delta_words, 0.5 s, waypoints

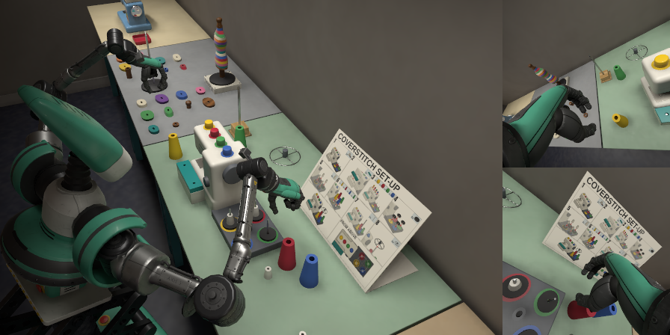R 92 845 848, 1 100 1, 92 -1 38, 38, tips 15 20 124, 24 74 126, 6 73 125, -10 40 66, -22 39 59. L -345 693 1300, -1 100 0, -71 0 -70, 29, tips 15 -25 124, 23 -68 125, 7 -68 125, -10 -40 66, -21 -39 60. Base. Camera 1008, 0 63 77, 100 0 0

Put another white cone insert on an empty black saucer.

R away 2 tipaway 0 open 1t500500500i500500500m500500500r500501499l500500500 L down 1 away 1 tipaway 0t500500500i500500500m500501500r500501500l500500500 B528636367
